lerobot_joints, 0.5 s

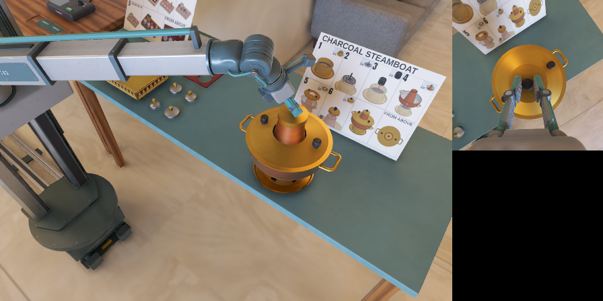R joints -25 99 210 207 18 -74 145, 890 473 296, 25 45 -86, 86 -51 -1, 23. Torso joints 660. Base. Camera 1180 -148 936, -41 48 -78, 78 63 -3
{"j1.pos": -25.4, "j2.pos": 99.3, "j3.pos": 210.1, "j4.pos": 207.0, "j5.pos": 17.9, "j6.pos": -73.8, "j7.pos": 144.9, "grip.pos": 24, "t1.pos": 659.9, "forward.pos": 0.0, "left.pos": 0.0, "turn_left.pos": 0.0}

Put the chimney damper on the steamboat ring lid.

{"j1.pos": -25.3, "j2.pos": 100.1, "j3.pos": 210.2, "j4.pos": 207.1, "j5.pos": 17.9, "j6.pos": -74.7, "j7.pos": 145.2, "grip.pos": 38, "t1.pos": 659.9, "forward.pos": 0.0, "left.pos": 0.0, "turn_left.pos": 0.0}
